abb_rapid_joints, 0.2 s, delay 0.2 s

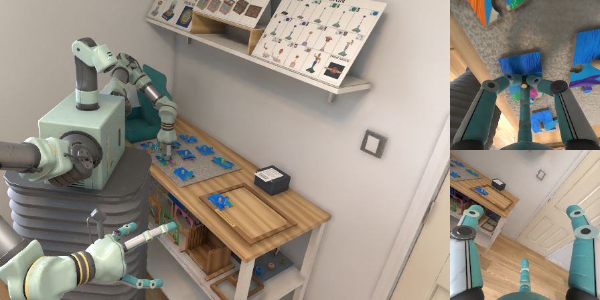R joints 29 129 -73 117 15 72 114, 304 -435 1144, 69 70 -19, 71 -70 2, 142, tips 0 -82 147, 71 41 147, -71 41 147. L joints 46 108 -82 125 -118 64 57, 202 519 851, 0 0 -100, 61 79 0, 12, tips 0 12 147, 12 -7 147, -13 -8 146. Torso joints 368. Base. Camera 401 -1065 1710, 5 89 -44, 99 1 12
T_ROB_R: MoveAbsJ [29.1,128.7,-72.9,116.6,14.8,72.1,113.7], vmax, fine, tool0;
T_ROB_R: g_MoveTo 142.1;
T_ROB_R: Set_thumb [0.0,-81.8,146.7];
T_ROB_R: Set_index [70.7,40.8,146.7];
T_ROB_R: Set_middle [-70.7,40.8,146.7];
T_ROB_L: MoveAbsJ [46.0,108.0,-82.5,125.1,-117.5,63.5,56.6], vmax, fine, tool0;
T_ROB_L: g_MoveTo 11.6;
T_ROB_L: Set_thumb [0.0,11.9,146.7];
T_ROB_L: Set_index [12.4,-7.2,146.5];
T_ROB_L: Set_middle [-13.3,-7.6,146.3];
Set_torso [368.4];
Set_base [0.0,0.0,0.0];

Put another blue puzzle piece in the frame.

T_ROB_L: MoveAbsJ [46.2,109.0,-81.0,125.8,-116.6,65.0,55.4], vmax, fine, tool0;
T_ROB_L: g_MoveTo 0.0;
T_ROB_L: Set_thumb [0.0,6.3,145.3];
T_ROB_L: Set_index [6.5,-3.7,144.2];
T_ROB_L: Set_middle [-9.1,-5.1,144.8];
Set_base [0.1,-0.1,0.0];
